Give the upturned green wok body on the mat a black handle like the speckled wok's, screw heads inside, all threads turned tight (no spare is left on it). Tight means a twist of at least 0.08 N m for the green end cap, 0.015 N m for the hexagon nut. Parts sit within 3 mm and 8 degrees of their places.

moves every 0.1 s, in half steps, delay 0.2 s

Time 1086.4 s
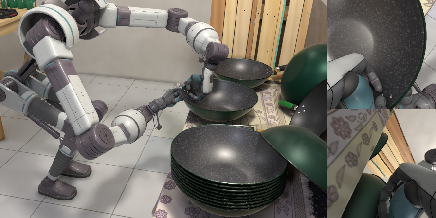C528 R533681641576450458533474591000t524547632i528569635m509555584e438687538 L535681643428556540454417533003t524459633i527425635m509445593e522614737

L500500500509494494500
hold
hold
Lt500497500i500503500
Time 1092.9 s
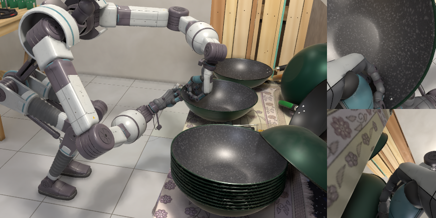C528 R533681641576450458533474591000t524547632i528569635m509555584e438687538 L535681643428556540449417524000t521447631i532433636m509445587e523612735

Lt494505501i504499500
Lt493506501i504497500
Lt496506500i502497500
Lt502507501i498495501
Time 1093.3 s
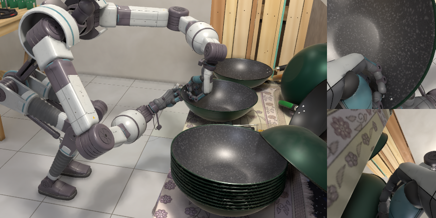C528 R533681641576450458533474591000t524547632i528569635m509555584e438687538 L535681643428556540449417524000t516448632i536434635m509445587e523612735

Lt508508501i493494500
Lt510507501i490495500
Lt508503501i492498500
Lt505498500i496504499
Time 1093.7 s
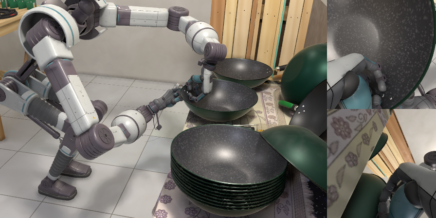C528 R533681641576450458533474591000t524547632i528569635m509555584e438687538 L535681643428556540449417524000t519455632i533428636m509445587e523612735

Lt503492498i500508498
Lt502490497i502510497
Lt499493498
Lt498496499
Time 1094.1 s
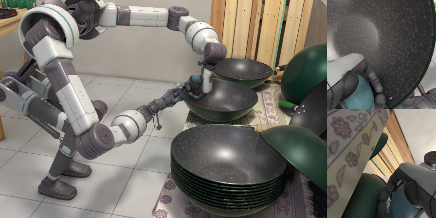C528 R533681641576450458533474591000t524547632i528569635m509555584e438687538 L535681643428556540449417524000t525452632i527431635m509445587e523612735

Lt498497499
Lt498497499i502506498
Lt497496499
Lt497496499i503507498
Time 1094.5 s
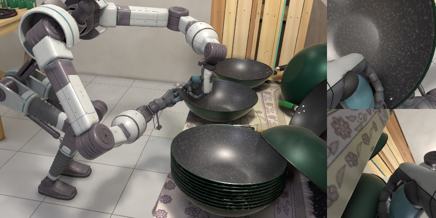C528 R533681641576450458533474591000t524547632i528569635m509555584e438687538 L535681643428556540449417524000t524449631i528432635m509445587e523612735

Lt497495500i502507498
Li501507498
Lt499496499i500507497
Lt495504501i503500500
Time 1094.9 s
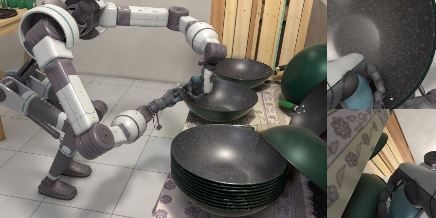C528 R533681641576450458533474591000t524547632i528569635m509555584e438687538 L535681643428556540449417524000t520446631i533434636m509445587e523612735

Lt493506501i505498500
Lt494507501i504497500
Lt499507501i500495500
Lt505508501i495494500
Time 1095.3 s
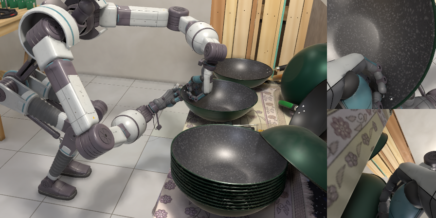C528 R533681641576450458533474591000t524547632i528569635m509555584e438687538 L535681643428556540449417524000t514449632i537433636m509445587e523612735

Lt510508501i491494500
Lt509505501i491497500
Lt506500500i494501499
Lt503494499i498507499
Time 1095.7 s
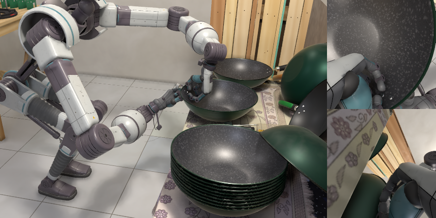C528 R533681641576450458533474591000t524547633i528569635m509555584e438687538 L535681643428556540449417524001t523457633i529426636m509445587e523612735

Lt502490498i501510498
Lt500492498i501509498
hold
Lt498497499i501506497
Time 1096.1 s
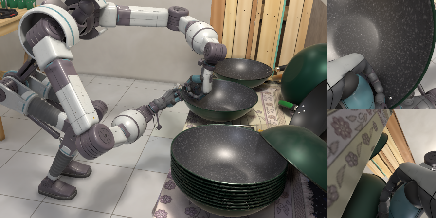C528 R533681641576450458533474591000t524547632i528569635m509555584e438687538 L535681643428556540449417524000t525451632i527431635m509445587e523612735

Lt498497499i502506497
Lt497496499i503506497
Li503507497
Lt498495499i503507497
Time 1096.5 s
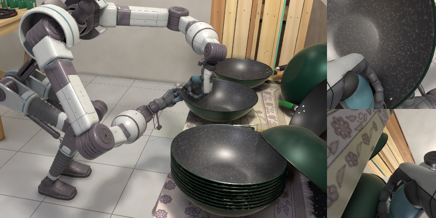C528 R533681641576450458533474591000t524547632i528569635m509555584e438687538 L535681643428556540449417524000t524448631i528432636m509445587e523612735

L498498500t498496499i502508497
Lt498496499
Lt495503502i502502500
Lt493506502i503499500
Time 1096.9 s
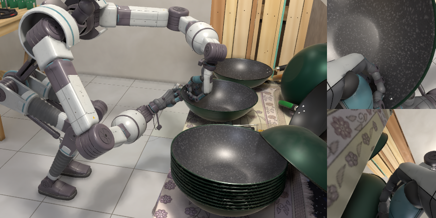C528 R533681641576450458533474591000t524547632i528569635m509555584e438687538 L535681643428556540449417524000t520445631i534434636m509445587e523612735

Lt493507502i504498500
Lt497507501i501496500
Lt503508501i497494500
Lt508508501i492494500
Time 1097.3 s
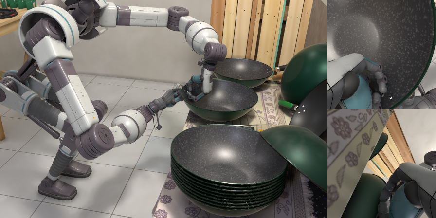C528 R533681641576450458533474591000t524547632i528569635m509555584e438687538 L535681643428556540449417524000t514449632i537433636m509445587e523612735

Lt510507501i491495500
Lt507503500i493499499
Lt505497500i497505499
Lt502491498i500509498
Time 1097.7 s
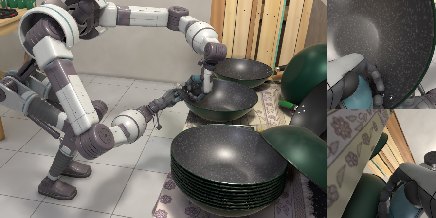C528 R533681641576450458533474591000t524547633i528569635m509555584e438687538 L535681643428556540449417524001t522457633i529426636m509445587e523612735

Lt502490498i501509498
Lt499493498i501507497
hold
Lt498498499i502506497
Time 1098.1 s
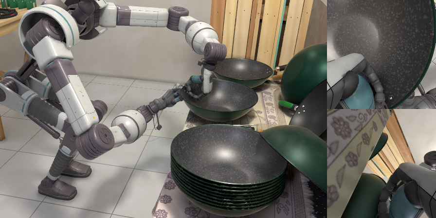C528 R533681641576450458533474591000t524547632i528569635m509555584e438687538 L535681643428556540449417524000t525448631i527432635m509445587e523612735

Lt498498499
Lt498497499i503507497
Lt497497499
Lt498496499i502507497
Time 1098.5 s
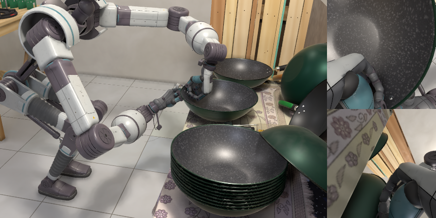C528 R533681641576450458533474591000t524547632i528569635m509555584e438687538 L535681643428556540449417524000t523448631i529432636m509445587e523612735

Li501507497
Lt499497500
Lt499501501i501504498
Lt495505501i502499499
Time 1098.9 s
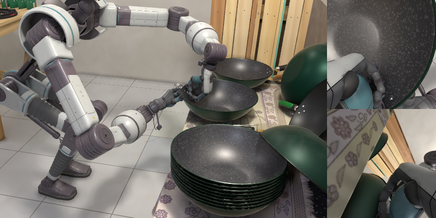C528 R533681641576450458533474591000t524547632i528569635m509555584e438687538 L535681643428556540449417524000t521446631i532433636m509445587e523612735

Lt494508502i504497500
Lt496508502i502496500
Lt501507501i499496500
Lt505507501i495496500
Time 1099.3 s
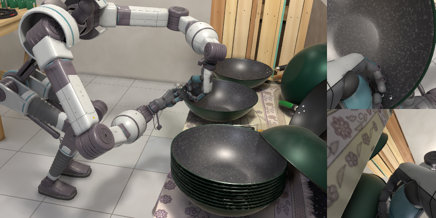C528 R533681641576450458533474591000t524547632i528569635m509555584e438687538 L535681643428556540449417524000t517450632i536431636m509445587e523612735

Lt506507501i493497500
Lt499500500i501500500
Lt500499500i500499500m500501503
Lt503502501i497498500m500501506
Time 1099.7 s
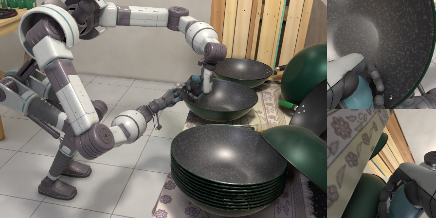C528 R533681641576450458533474591000t524547632i528569635m509555584e438687538 L535681643428556540449417524000t520455632i532427636m509445587e523612735

Lt503504501
Lt503503501i495498500
hold
R500500500 Li498499500
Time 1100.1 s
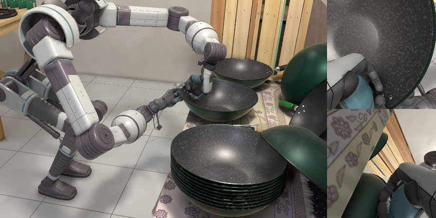C528 R533681641576450458533474591000t524547632i528569635m509555584e438687538 L535681643428556540449417524002t523458633i527425635m509446593e523612735

hold
hold
Li500501500
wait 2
Rt501501500i500498499 L498500500505496497500
R500500500498500500500t500501500i500499500 L498500498511492494500e504484489
R498500500493504504500t500499500i500501500
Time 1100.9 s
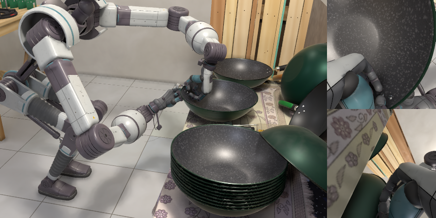C528 R533681641576450458533474591000t524547633i528569635m509555584e438687538 L535681643428556540448418522002t524458633i527425635m509446593e523612735

R498500502485508507500 Li500499500
R498500502482510510500t500498500i500502500 L500500502500498500500
R498500502482510510500t500498500
R498500502483510507500t500496500i499505500m500500501e500500498
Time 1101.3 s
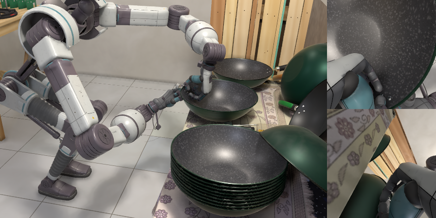C528 R533681641576450459538483591000t524546633i528570636m509555584e437687537 L535681643428556540446418518002t524458633i527425635m509446593e523610734

R498498500485510507500t500497500m500499504 Lt500501500
R500500500489506506500m500499506
Rm500500506 L500500500
Rm500500504
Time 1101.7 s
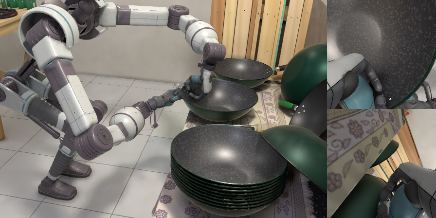C528 R533681642576449460545496589002t524542633i527574635m509554587e437688537 L535681643428556540446418517002t524458633i527425635m509446593e523610734

Rm500500503
hold
hold
Rt500503501i500496500
Rt500505501i500495500
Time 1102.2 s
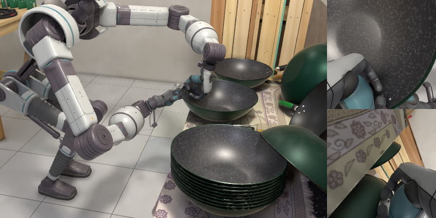C528 R533681642577450460545498589002t524542633i527575636m509554593e437687537 L535681643428556540446418517003t524459633i527425635m509446593e523610734

Ri501495500
Rt500504500i501495500
Rt500504500i501495500
Rt500499500i500499500
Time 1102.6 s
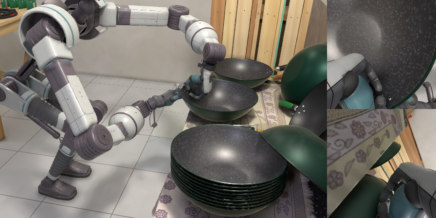C528 R533681642577450460545497589000t524547634i527569636m509554593e437687537 L535681643428556540446418517003t524459633i527425635m509446593e523610734

Rt500501498i500498498m500500499
Rt501504496i501496496m500500496
Rt501506496i501494496
Rm500500496
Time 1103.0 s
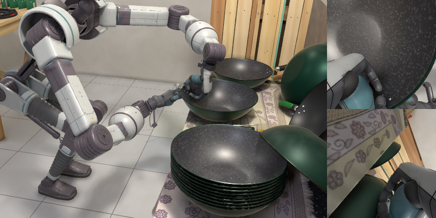C528 R533681642577450460545497589000t524546633i527569635m509554592e437687537 L535681643428556540446418517003t524459633i527425635m509446593e523610734

Ri501494497m500500496
Rm500500496
Rm500500496
Rm500500496
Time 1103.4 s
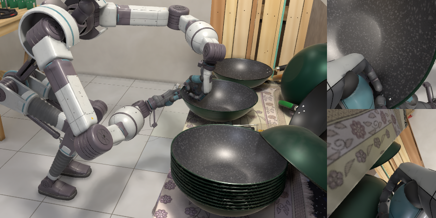C528 R533681642577450460545497589000t524546633i527569635m509554586e437687537 L535681643428556540446418517003t524459633i527425635m509446593e523610734

hold
Rm500500496
hold
hold
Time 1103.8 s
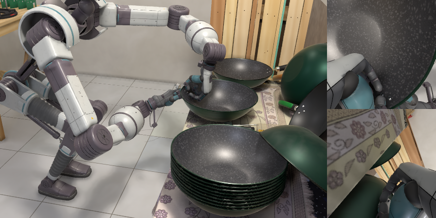C528 R533681642577450460545497589000t524546633i528569635m509554581e437687537 L535681643428556540446418517003t524459633i527425635m509446593e523610734

R500500500507498496500m500501498
R500500500513494493500 Lt501500500
R500500500513490493500
R500500498513490493500
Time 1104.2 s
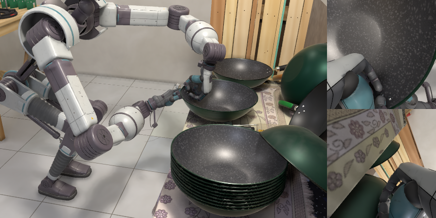C528 R533681642576450459543492590000t524546633i528569635m509555579e437688537 L535681643428556540446418517003t524459633i527425635m509446593e523610734

R500500498515490493500 Lt499500500
R500500500513492493500 Lt499500500
R500500500507494495500
hold
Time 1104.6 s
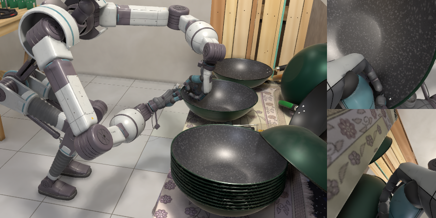C528 R533681642577450459536481591000t524546633i528569635m509555579e437688537 L535681643428556540446418517003t524458633i527425635m509446593e523610734

hold
hold
R500500500493506504500
R500500500485512507500e500500500 L498500498
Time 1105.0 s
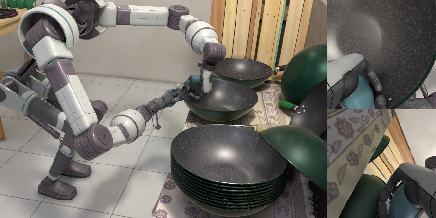C528 R533681642576449460534479592000t524546633i528569635m509555579e437687537 L535681643428556540446418517003t524458633i527425635m509446593e523610734

R500500500484512509500
R502500500484510509500
R500500500489506506500
hold
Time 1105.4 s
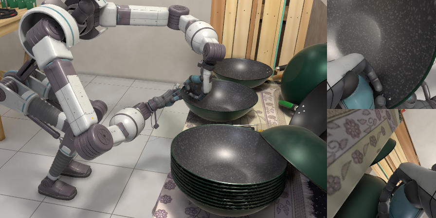C528 R533681642576449460543492590000t524546633i528569635m509555579e437688537 L534681642428556540446418517003t524458633i527425635m509446593e523610734

hold
Lt500499500i500502500
Lt500495500i500505500
hold
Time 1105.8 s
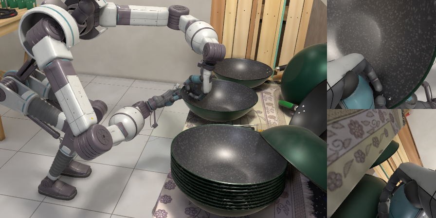C528 R533681642576450460544494590000t524546633i528569635m509555579e436688537 L534681642428556540446418517002t524458633i527425635m509446593e523610734

Li500505500
Lt500497500i500505500
Lt500497500i500500501
Lt500497500i500499500
